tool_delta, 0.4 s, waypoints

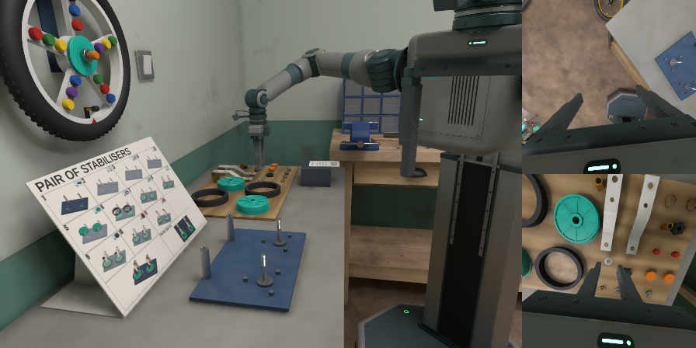R -20 371 1316, 0 100 0, 23 0 97, 38. L 243 137 403, 0 100 0, -72 0 70, 128. Base. Camera 442, -1 29 96, 100 4 0

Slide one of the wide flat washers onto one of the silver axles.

R500499522500500500497 L500500500 B500500500
